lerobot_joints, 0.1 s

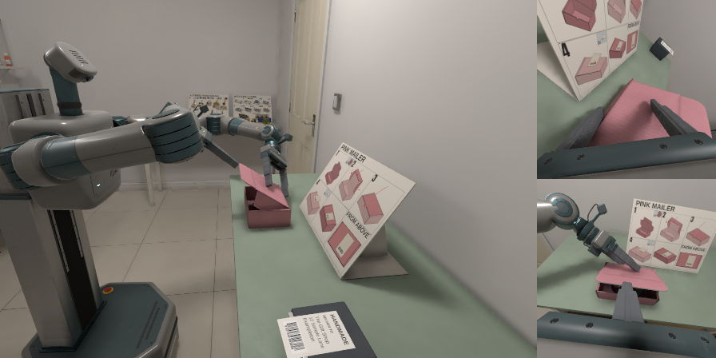R joints 104 20 -86 130 -123 101 102, 581 -9 1012, 76 7 -64, 9 -100 0, 0. L joints 91 29 -91 74 -52 54 -2, 741 1 911, 6 -76 -64, -60 -54 59, 109. Torso joints 561. Base. Camera 638 -937 1303, 7 93 -35, 100 -6 3
{"right_j1.pos": 104.4, "right_j2.pos": 19.5, "right_j3.pos": -85.6, "right_j4.pos": 130.4, "right_j5.pos": -122.6, "right_j6.pos": 101.2, "right_j7.pos": 101.8, "right_grip.pos": 0, "left_j1.pos": 91.1, "left_j2.pos": 28.6, "left_j3.pos": -91.1, "left_j4.pos": 74.2, "left_j5.pos": -51.6, "left_j6.pos": 53.5, "left_j7.pos": -2.4, "left_grip.pos": 85, "t1.pos": 560.6, "forward.pos": 0.0, "left.pos": 0.0, "turn_left.pos": 0.0}

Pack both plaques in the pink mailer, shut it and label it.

{"right_j1.pos": 104.2, "right_j2.pos": 19.5, "right_j3.pos": -85.9, "right_j4.pos": 130.2, "right_j5.pos": -123.0, "right_j6.pos": 101.0, "right_j7.pos": 101.7, "right_grip.pos": 0, "left_j1.pos": 91.1, "left_j2.pos": 28.5, "left_j3.pos": -91.2, "left_j4.pos": 74.3, "left_j5.pos": -51.8, "left_j6.pos": 53.5, "left_j7.pos": -2.4, "left_grip.pos": 85, "t1.pos": 560.6, "forward.pos": 0.0, "left.pos": 0.1, "turn_left.pos": 0.0}
